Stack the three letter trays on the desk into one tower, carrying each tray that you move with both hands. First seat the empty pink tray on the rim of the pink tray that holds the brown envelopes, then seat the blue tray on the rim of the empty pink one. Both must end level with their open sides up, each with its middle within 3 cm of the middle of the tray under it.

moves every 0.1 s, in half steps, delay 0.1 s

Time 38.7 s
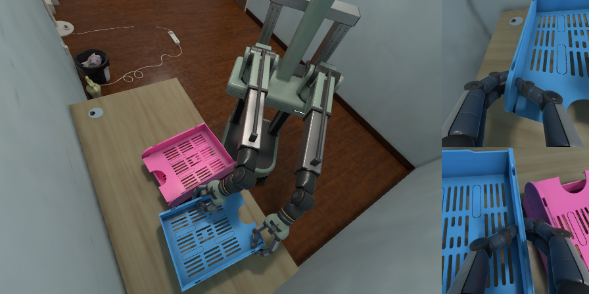C558 R508695301444582488465491593003t500498642i512517646m488517646e547646334 L564695262449566445441521578003t500506644i512486647m488487646e604654320

R503442499e502444501 L499444502e499446502
R503442499e502444501 L499442502e499446502
R502442501e502446501 L499444502e499446502
R502446501e502448501 L499448502e499450502
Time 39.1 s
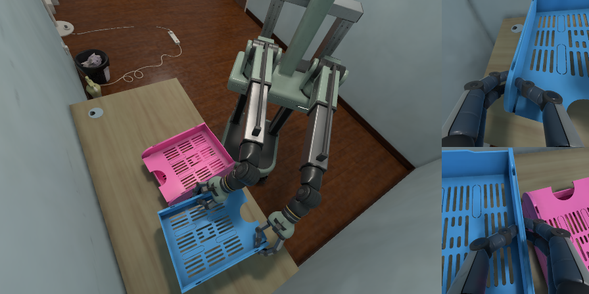C558 R508686301444582488465491593003t500498642i512517646m488517646e547637333 L564685262449566445441521578003t500506644i512486647m488487646e604645320

R504456501e502458501 L499460502e499460502
L499476502
L499488502
hold
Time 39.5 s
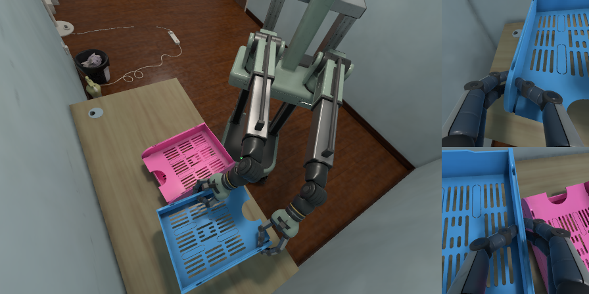C558 R508679301444582488465491593003t500498642i512517646m488517646e547629334 L564679262449566445441521578003t500506644i512486647m488487646e604637320

hold
R495492515 L494494519
R488490532498498499500 L490492539500498500500
R478490556497496501500 L481492567498496499500
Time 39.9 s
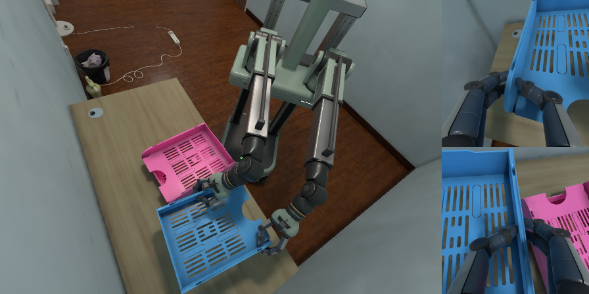C558 R508679302444582488465491593003t500498642i512517646m488517646e547629334 L564678263449566445441521578003t500506644i512486647m488487646e604637320

R469492576497494501500 L475492591497494501500
R461494597497492501500 L468494612497494501500t500479488i500521490
R456496610497492501500 L464496627497492501500
R454496618497492501500 L461498635499492502500
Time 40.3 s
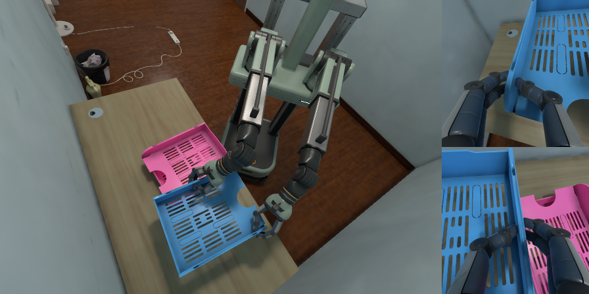C558 R503678314445582485462492592003t500498642i512517646m488517646e543629345 L560678277451565442439521576003t500506644i512486647m488487646e601637332

R453496619499492502500 L462498639499492502500
R451496621499492502500 L461498641497492501500
R451496621499492502500 L461500641497492501500
R451496621497492501500 L459500640497492501500
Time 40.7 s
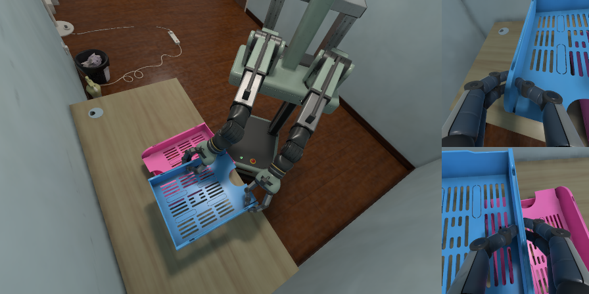C558 R494678335445581481457492590003t500498642i512517646m488517646e536629370 L553678301454565439435522573003t500506644i512486647m488487646e595637359

R453496621497492501500 L459500640499492502500
R453498621497490501500 L460498638499492502500
R453498619 L461498636497492501500
R456500612499492502500 L462500631497492501500
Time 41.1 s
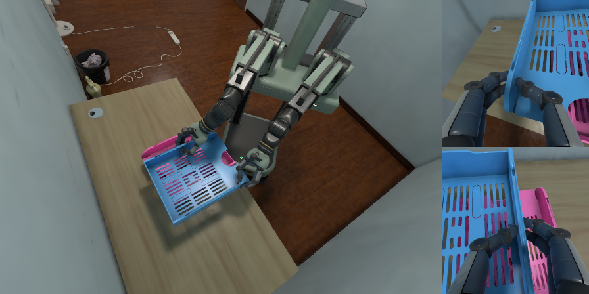C558 R487678351445581478454493588003t500498642i512517646m488517646e532630385 L547678320456564437432521570003t500506644i512486647m488487646e591638375

R459502602499492502500 L466504619497492501500
R466508588 L471510602
R473512571 L476514583500494500500
R481516553500498500500 L483516560500496500500
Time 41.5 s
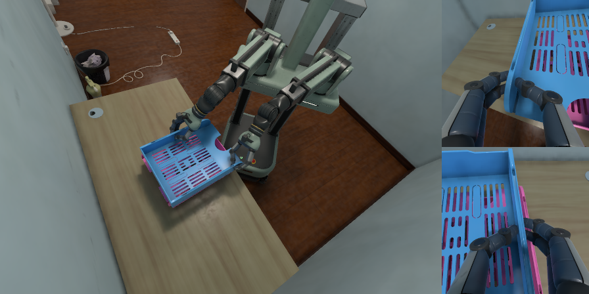C558 R480679367446580475450493586003t500498642i512517646m488517646e527631401 L542679338458563435429522567003t500506644i512486647m488487646e586639393

R487516534500498500500t500516491i500483493m500483493 L489516541
R493510521500498500500 L493512523
hold
hold
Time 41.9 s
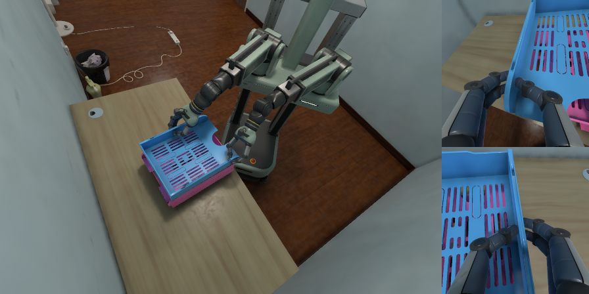C558 R478682372446580475449493586003t500497643i512517646m488517646e525633408 L540682344459563434428522566003t500506644i512486647m488487646e584641400

hold
hold
R502502501 L500504500499500502500
R504506501497502501500 L500510500
R504510501 L501514498497502501500
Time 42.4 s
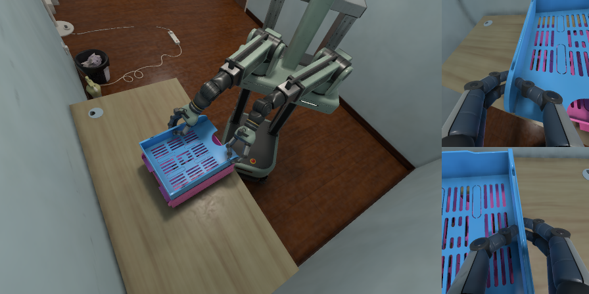C558 R478683373446580475449493586003t500497643i512517646m488517646e525634408 L540682345459563434428522566003t500506644i512486647m488487646e584642400

R504512499 L503514499
R504512499 L502512501
R503508499 L502508501
L500504500
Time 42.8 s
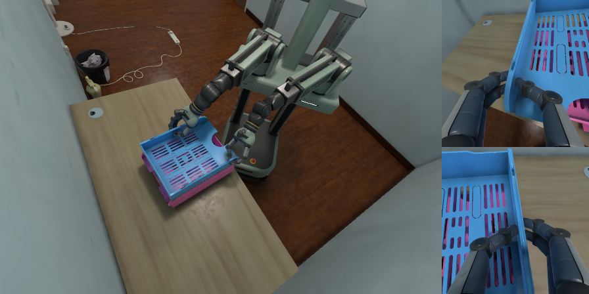C558 R478685373446580474450493586003t500497643i512517646m488517646e526635409 L540685344458563434428522566003t500506644i512486647m488487646e585643400

R502500501
L500500500t500480488i500522489
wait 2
Rt500508496i500491497m500491497 Lt500489495i500512496m500509497
Rt500501500i500499500m500499500 Lt500500501i500501500m500501500
Rt500498500i500502500m500502500 Lt500502500i500498500m500498500
Rt500496500i500504500m500504500 Lt500504499i500496499m500496499
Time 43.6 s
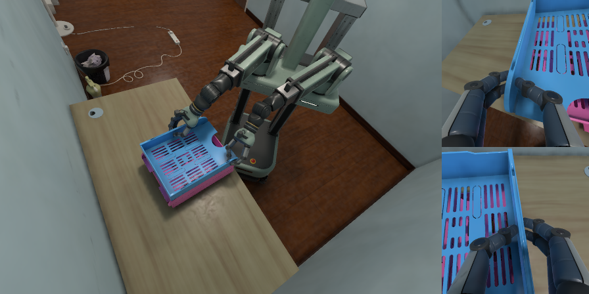C558 R478685373446580474450493586004t500497643i512518646m488518646e526636409 L540685344458563434428522566005t500507645i512485647m488486646e585644400

Rt500482501i500510500m500510500 Lt500514499i500491499m500490499
Rt500474501i500517500m500516500 Lt500518500i500486499m500485500
Rt500480501i500511500m500511500 L502498501t500513501i500492500m500491501
Rt500489501i500502500m500502500 Li500498500m500498501
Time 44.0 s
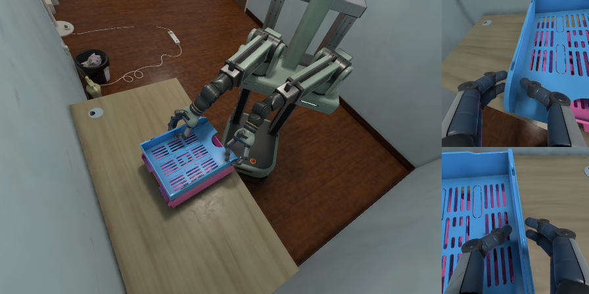C558 R478685373446580474450494586030t500481645i512527646m488528646e526636409 L540685344458562434429522566026t500520645i512477646m488477646e585644400

Lm500502500
hold
Lt500501500
hold
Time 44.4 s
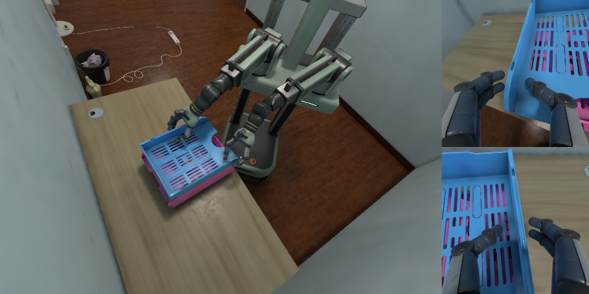C558 R478685373446580474450494586043t500470645i512530646m488530646e526636409 L540685345458562434428522566035t500526645i512475646m488474646e585644400

hold
R503496499 L502496501
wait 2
R504490501 L504490501
R507476504 L509478505
R512458508 L515458511
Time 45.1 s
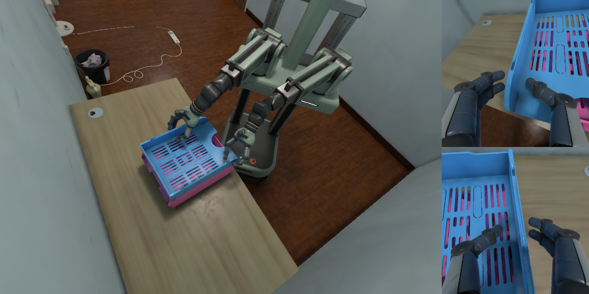C558 R478685373446580474450493586043t500470645i512530646m488530646e526635409 L540685345458562434428522566035t500526645i512475646m488474646e585644400

R517436512 L524438516
R520418515 L531418522
R526402517 L536404524
R526400517 L538400525
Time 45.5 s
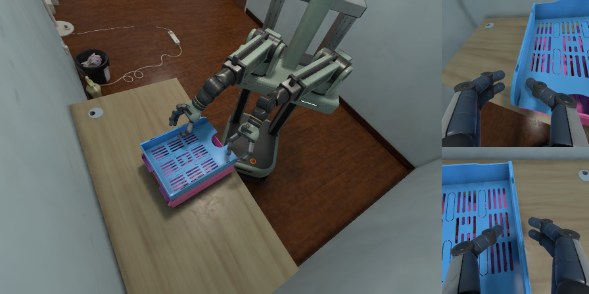C558 R480676374446580474450493586043t500470645i512530646m488530646e528629410 L543676347458562434429522566035t500526645i512475646m488474646e588637403

R526406517 L536406524
R521422513 L531420521
R515438511 L522438516
R510458507 L516458509
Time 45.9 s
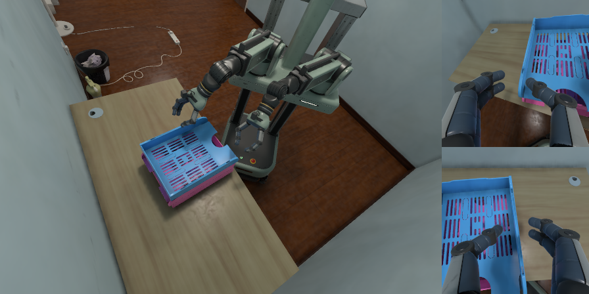C558 R484661377446580474450494586043t500470645i512530646m488530646e531618413 L548662351458562434429522566035t500526645i512475646m488474646e594626407

hold
hold
hold
hold
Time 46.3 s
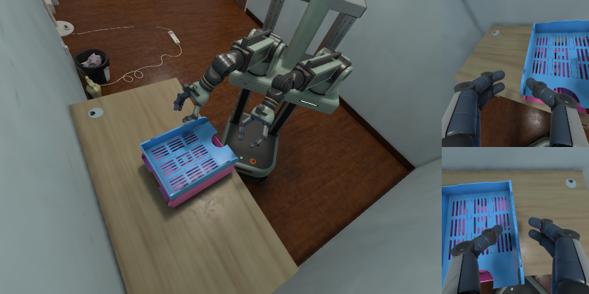C558 R485656378446580474450494586043t500470645i512530646m488530646e532614414 L550657352458563434429522566035t500526645i512475646m488474646e595622408

hold
hold
hold
hold
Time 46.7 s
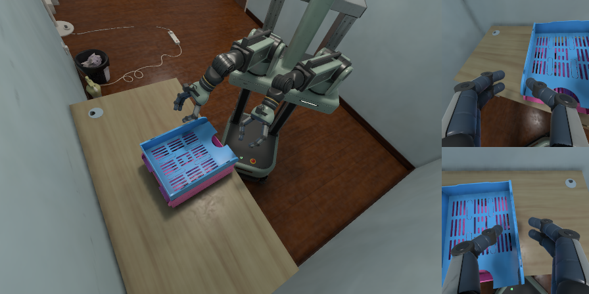C558 R485656378446580474450494586043t500470645i512530646m488530646e532614414 L550656352458562434429522566035t500526645i512475646m488474646e595622408

L501500498
hold
hold
hold
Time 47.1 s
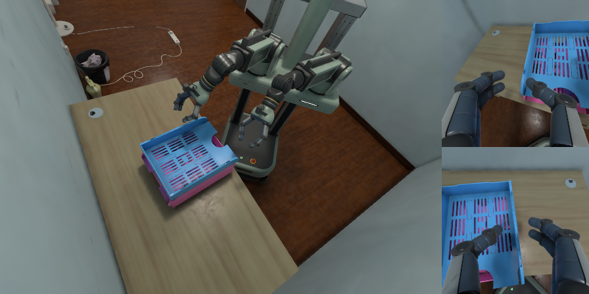C558 R485656378446580474450493586043t500470645i512530646m488530646e532614414 L550657352458562434429522566035t500526645i512475646m488474646e595622408

done
